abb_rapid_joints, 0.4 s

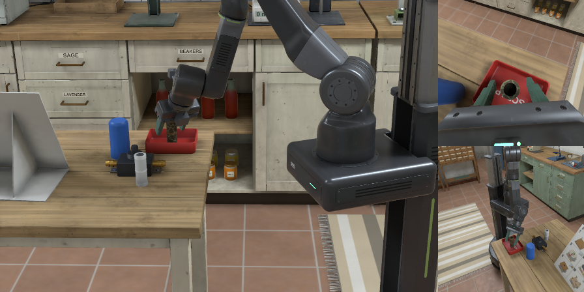R joints 38 49 113 -115 26 -27, 432 -358 53, 10 -60 -79, -99 -17 1, 62. Torso joints 471. Camera 853 1530 798, -26 -88 -38, -96 29 -2
MoveAbsJ [38.3,48.9,113.2,-114.8,26.2,-27.0], vmax, fine, tool0;
g_MoveTo 62.3;
Set_torso [470.7];

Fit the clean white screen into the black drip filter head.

MoveAbsJ [32.8,42.2,115.2,-98.9,26.8,-38.5], vmax, fine, tool0;
